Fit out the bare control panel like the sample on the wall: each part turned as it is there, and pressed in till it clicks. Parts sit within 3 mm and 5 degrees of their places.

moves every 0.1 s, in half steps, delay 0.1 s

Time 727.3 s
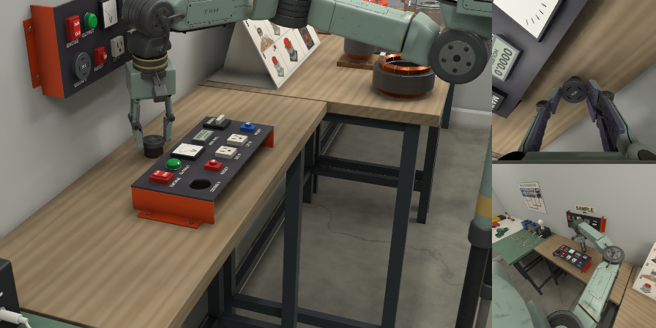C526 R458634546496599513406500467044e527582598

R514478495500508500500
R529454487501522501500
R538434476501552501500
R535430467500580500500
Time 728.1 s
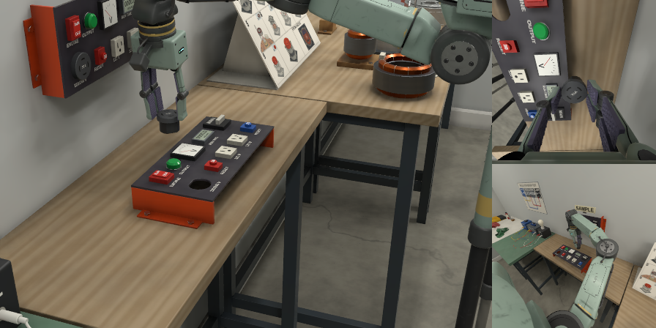C526 R468615533508599512416500555044e527571588

R517494445500596500500
R519498447500594500500
R520500446499596501500
R520500446499594501500
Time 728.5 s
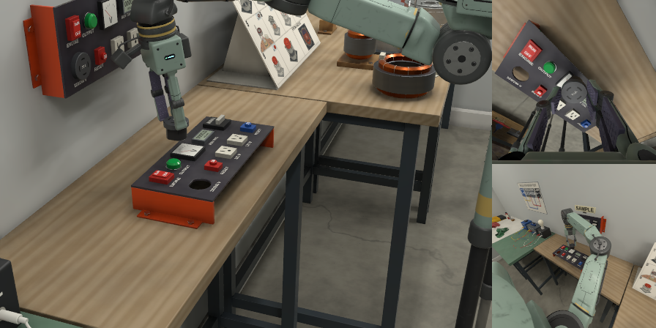C526 R472615521513599504473500596044e526570582

R523500443500598500500
R525500441500598500500
R528502439500598500500
R528506436500596500500
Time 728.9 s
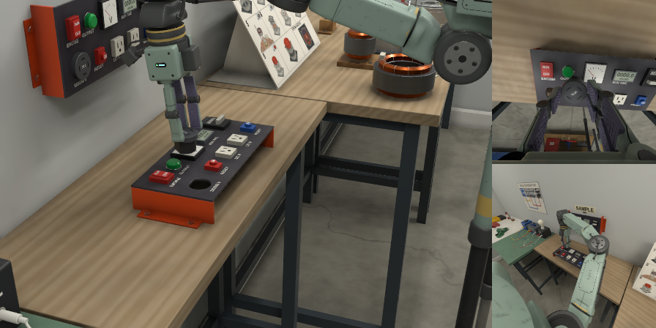C526 R478615508512599494545500589044e526568581

R528512439499590501500
R526518443497582500500e502492496
R518526461499560499500e499504499
R509530481499540499500e494514503
